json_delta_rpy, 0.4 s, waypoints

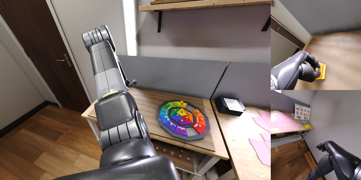R 313 -385 552, 0 0 -100, 100 0 0, 96, tips 15 -12 123, 21 106 124, 4 106 125, -13 107 122, -28 104 102. L 13 731 41, 0 0 -100, 37 -93 0, 7, tips 15 -34 125, 24 -55 126, 6 -57 125, -10 -41 66, -22 -39 59. Base. Head 79 36. Camera 32 87 582, 12 80 -59, 98 -19 -5

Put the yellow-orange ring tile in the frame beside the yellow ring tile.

{"right": {"rotation": {"roll": 0.1, "pitch": 0.3, "yaw": 0.0}}, "left": {"position": {"x": -0.1, "y": -0.6, "z": 1.3}, "rotation": {"roll": 0.1, "pitch": 0.1, "yaw": -0.4}, "grip": 0.00, "thumb": {"thumb_x": 0.0, "thumb_y": -4.3, "thumb_z": -0.7}, "index": {"index_x": -0.2, "index_y": 2.1, "index_z": 0.2}, "middle": {"middle_x": 0.0, "middle_y": 2.3, "middle_z": 0.3}, "ring": {"ring_x": 0.0, "ring_y": 0.0, "ring_z": -2.0}, "little": {"little_x": 0.5, "little_y": 0.0, "little_z": -1.5}}, "base": {"forward": 0.0, "left": -0.1, "turn_left": 0.0}}
